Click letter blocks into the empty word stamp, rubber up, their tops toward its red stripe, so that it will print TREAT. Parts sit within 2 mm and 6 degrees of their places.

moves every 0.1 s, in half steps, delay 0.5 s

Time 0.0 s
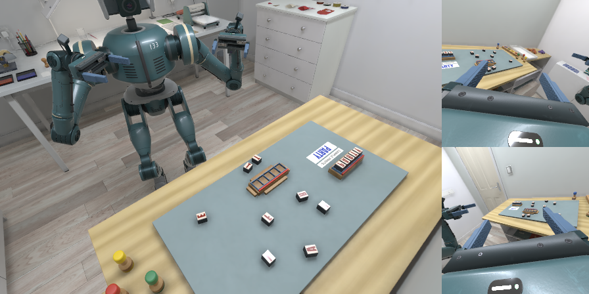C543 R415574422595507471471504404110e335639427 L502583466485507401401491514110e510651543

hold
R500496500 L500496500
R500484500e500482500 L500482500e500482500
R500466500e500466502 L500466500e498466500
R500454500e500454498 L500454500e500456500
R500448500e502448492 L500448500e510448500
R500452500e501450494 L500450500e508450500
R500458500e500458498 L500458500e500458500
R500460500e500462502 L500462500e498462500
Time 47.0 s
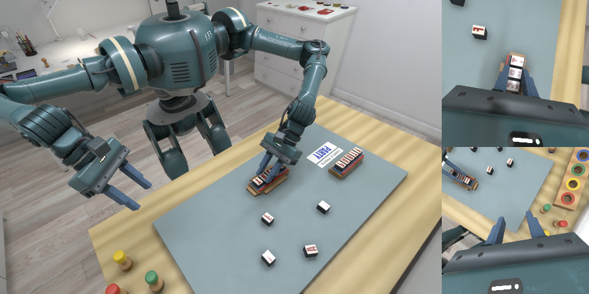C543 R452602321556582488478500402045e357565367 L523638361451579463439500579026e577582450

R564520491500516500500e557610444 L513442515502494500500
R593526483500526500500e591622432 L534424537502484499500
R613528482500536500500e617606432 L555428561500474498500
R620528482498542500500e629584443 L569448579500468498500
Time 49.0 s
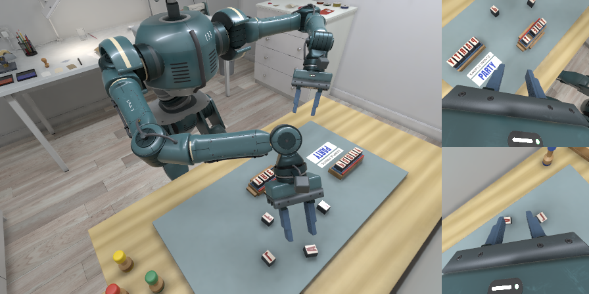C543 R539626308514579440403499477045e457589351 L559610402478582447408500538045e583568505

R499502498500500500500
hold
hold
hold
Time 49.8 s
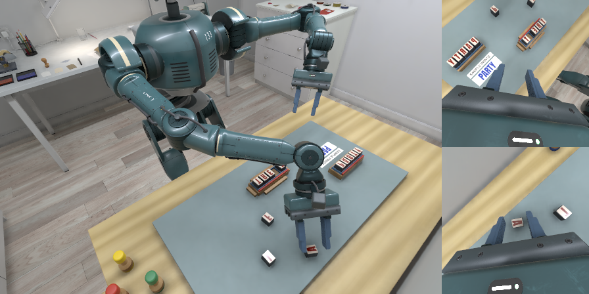C543 R547637307507579439401500488045e471587361 L559610402478582447408500538045e583568505

R500518502
hold
hold
hold
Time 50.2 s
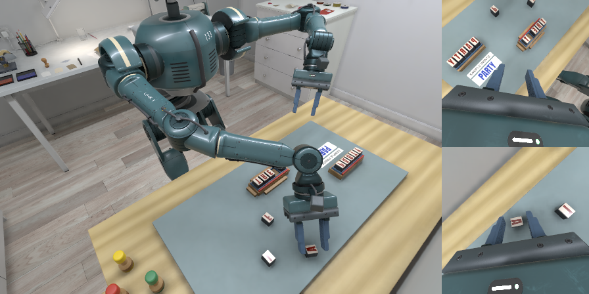C543 R547641307507579439401500488045e471588361 L559610402478582447408500538045e583568505

R500482500
R500468500
R500470502
R500482502
R500492502
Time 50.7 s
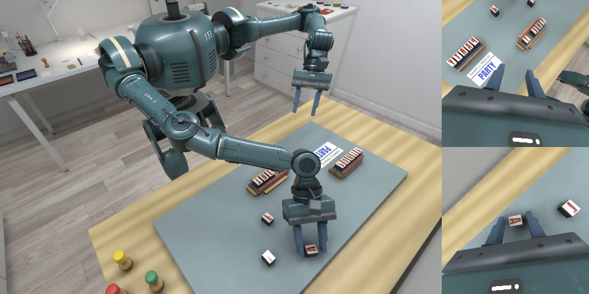C543 R547644307507579439401500488045e471590362 L559610402478582447408500538045e583568505

hold
R500500500
hold
hold
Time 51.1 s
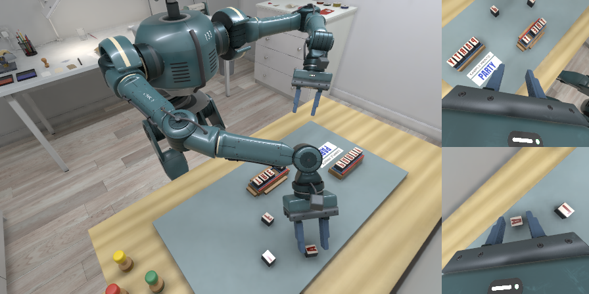C543 R547639308508579439401500488045e470588361 L559610402478582447408500538045e583568505

R502510499
R502520499
R500526498
R500524498
R500514500
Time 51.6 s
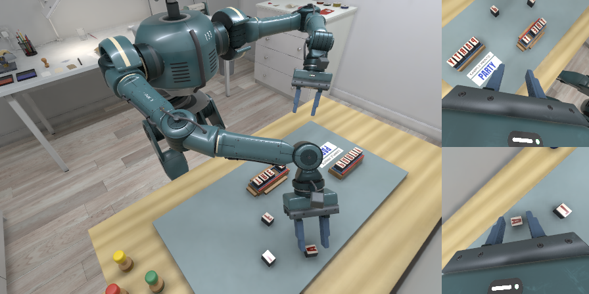C543 R547638308507579439401500488045e470588360 L559610402478582447408500538045e583568505

hold
hold
hold
R500502500500500500460
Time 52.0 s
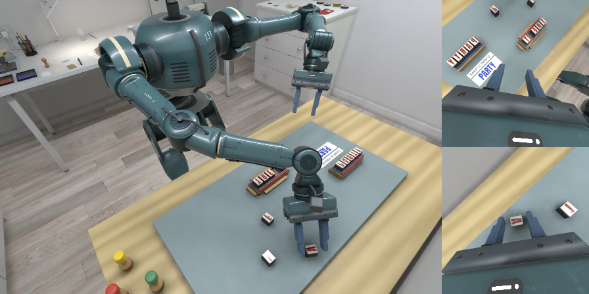C543 R547642307507579439401500488045e471589362 L559610402478582447408500538045e583568505

R500500500500500500460
R500500500500500500461
hold
hold
hold
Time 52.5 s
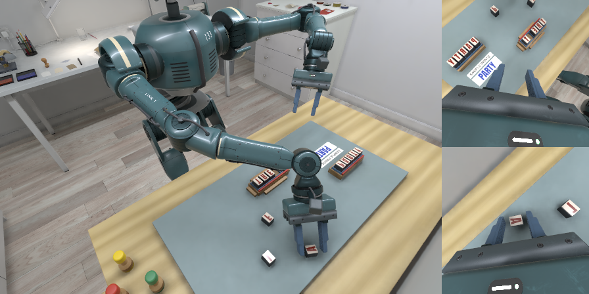C543 R547643308507579439401500488045e471590362 L559610402478582447408500538045e583568505

R500488500
R500466502500498500500
R500452510502486500500
R500450525502466500500
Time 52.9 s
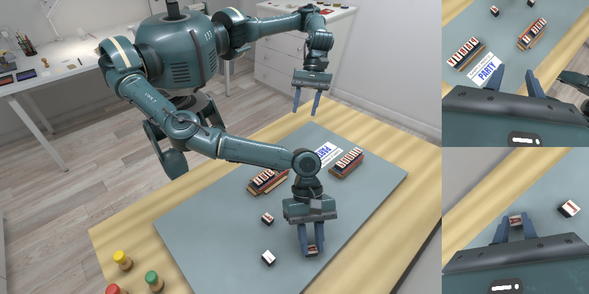C543 R547643308508579439401500488026e471590362 L559610402478582447408500538045e583568505

R499450537500452500500
R495462552500440500500
R494476568500430500500
R492488574500424500500
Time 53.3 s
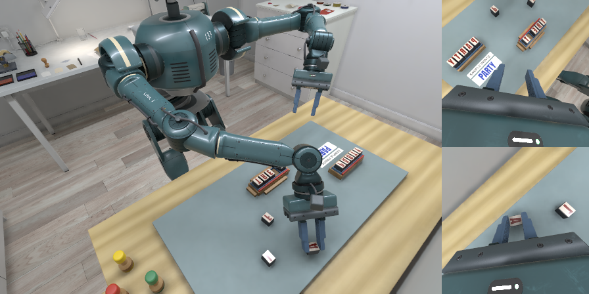C543 R547639308509579439401500486026e470589361 L559610402478582447408500538045e583568505

R494494575500422502500
R494498575501422502500
R492498576502422500500
R490498576500422500500
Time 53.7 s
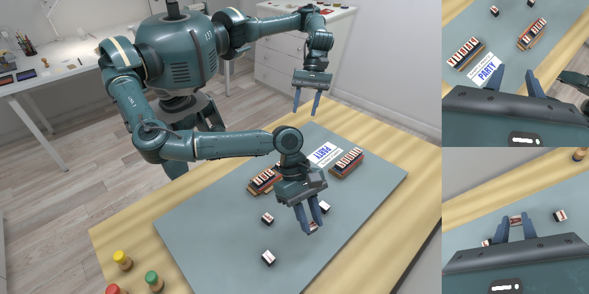C543 R546629318532579447414500449026e456587350 L559610402478582447408500538045e583568505

R488498575500422500500
R485498577502422500500
R483498580502422500500
R481500586500424500500
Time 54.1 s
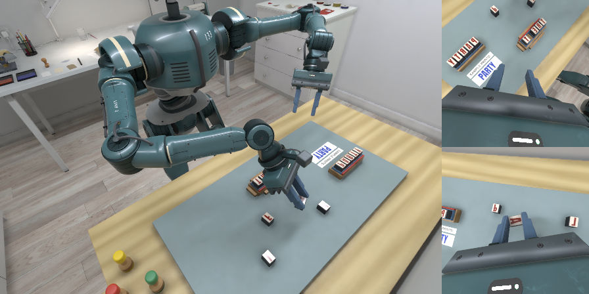C543 R545627334555579473457499410026e441588343 L559610402478582447408500538045e583568505

R478502589500426500500
R480514575500444500500
R486526550500468500500
R492524525500484500500
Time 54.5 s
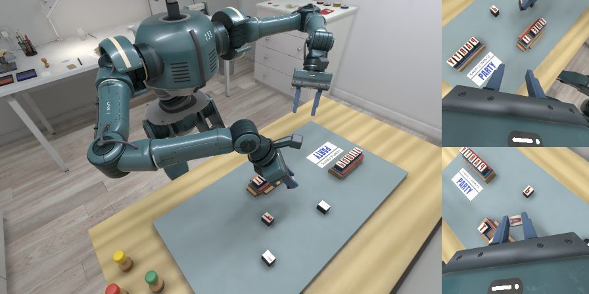C543 R541627351561579509515500401026e433588341 L559610402478582447408500538045e583568505

hold
R500502500
hold
hold
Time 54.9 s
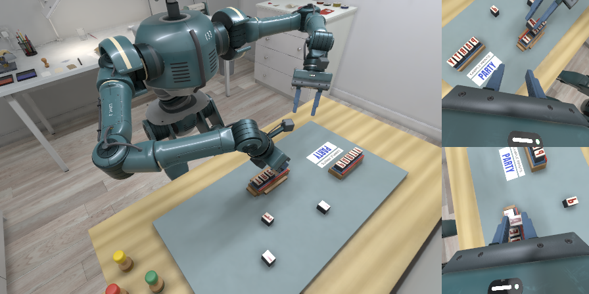C543 R537629368550579535558500418026e435591342 L559610402478582447408500538045e583568505

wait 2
R497510503502500500500
R495520505
R495526503
R498526500
R500528500
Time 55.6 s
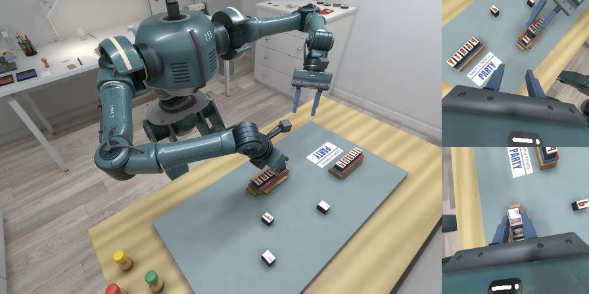C543 R536631370549579538561500421026e435593343 L559610402478582447408500538045e583568505

R500528500500500502500
R500530500499500504500
R500534500497500505500
R500542500496500507500
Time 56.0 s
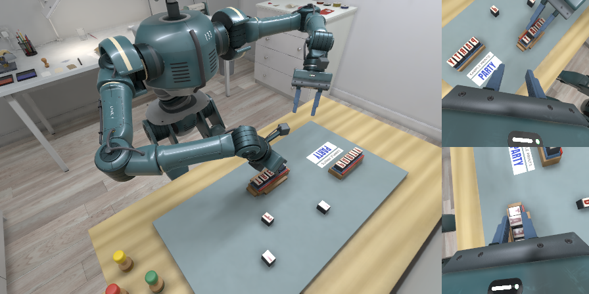C543 R536634371549579538561501421026e434595343 L559610402478582447408500538045e583568505

R500548500496500507500
R500550500
hold
hold
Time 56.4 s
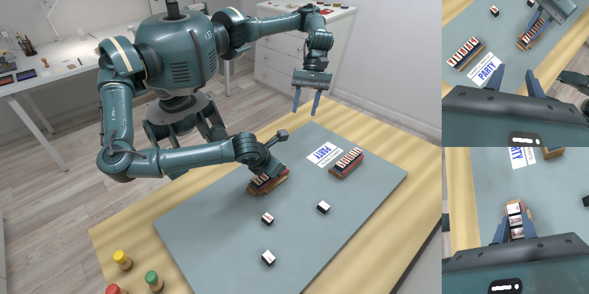C543 R536639371548579538561501421026e434597344 L559609402478582447408500538045e583568505

R500532500497500505500
R500514500499500504500
R500502500500500502500
R500492500500500500500
R500490500
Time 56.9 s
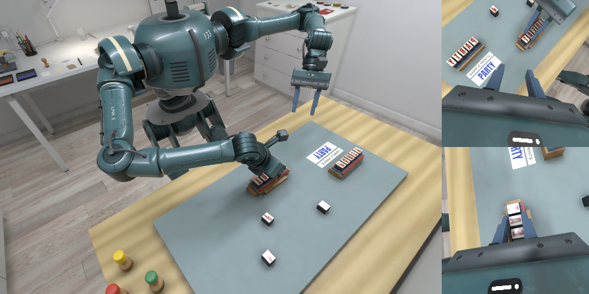C543 R536639371549579538561500421026e435597344 L558609402478582447408500538045e583568505

hold
hold
hold
R500506500
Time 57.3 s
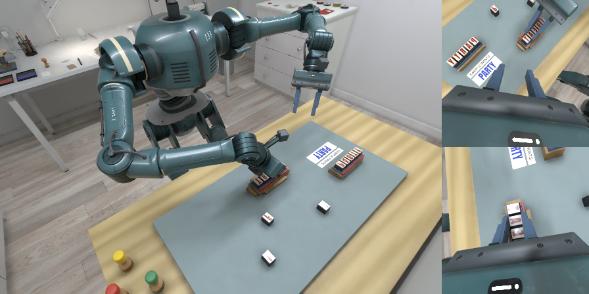C543 R536639371548579538561501421026e434597344 L559610402478582447408500538045e583568505

R500512500
hold
hold
hold
hold
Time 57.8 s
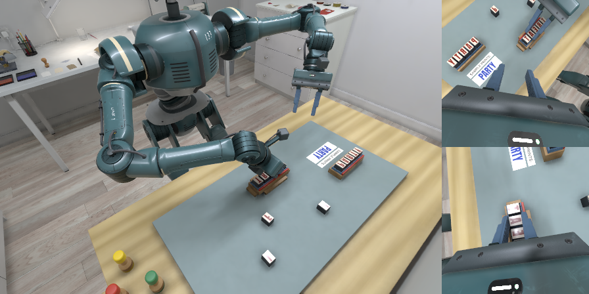C543 R536637371548579538561501421026e434596344 L559610402478582447408500538045e583568505

R500504500500500500540
R500504500500500500540
R500504500500500502540
R502498500500500502540
R500498500500500500535
R500500500
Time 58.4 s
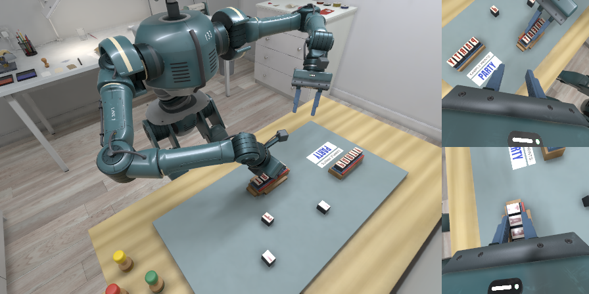C543 R536639371549578538561501421026e434597344 L559610402478582447408500538045e583568505

hold
hold
hold
hold
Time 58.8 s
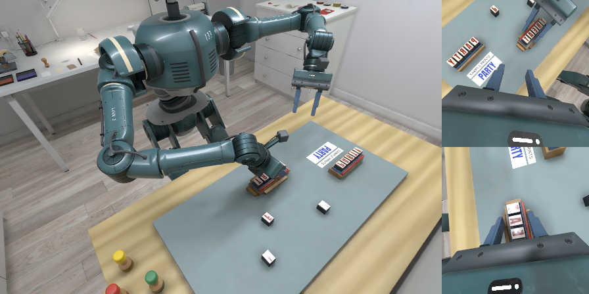C543 R536639371548579538561501421054e434597344 L559610402478582447408500538045e583568505

R500486500
R498462500
R486436490
R469414476
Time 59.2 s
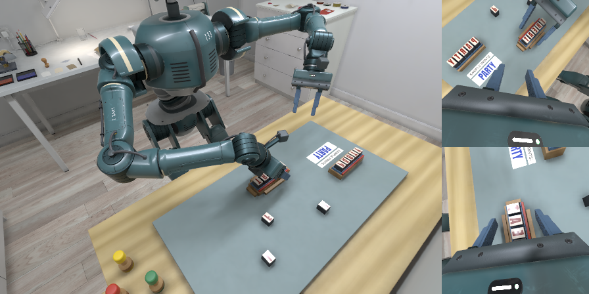C543 R536639371548579538561501421080e434597344 L559610402478582447408500538045e583568505

R450406461
R436414451
R438432452
R450452461
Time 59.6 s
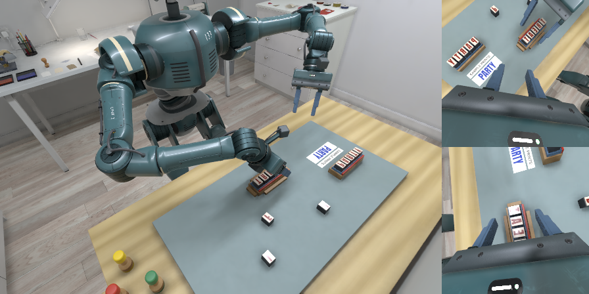C543 R535633371548579539561501421080e434595343 L559610402478582447408500538045e583568505

R469472476
R488488489
R499498498
hold
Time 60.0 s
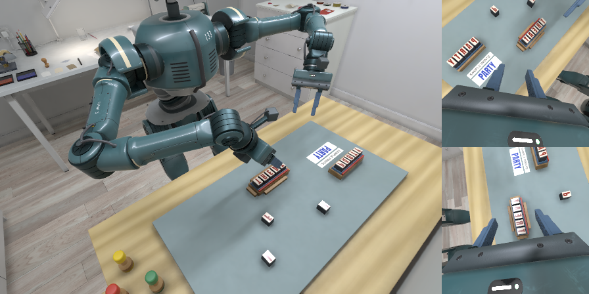C543 R524614362549579538561500421080e425587340 L559610402478582447408500538045e583568505

hold
hold
hold
hold
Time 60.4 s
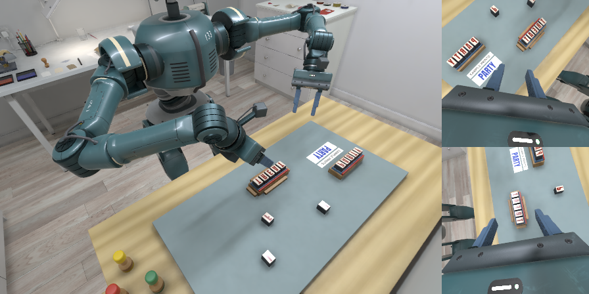C543 R518609357548579538561501421080e418584339 L559610402478582447408500538045e583568505

hold
hold
hold
hold
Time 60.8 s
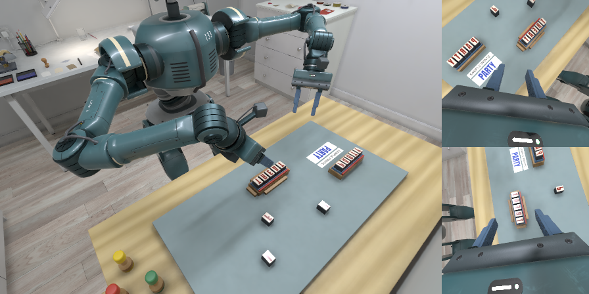C543 R518609357548579538561501421080e418584339 L559610402478582447408500538045e583568505

hold
hold
hold
hold
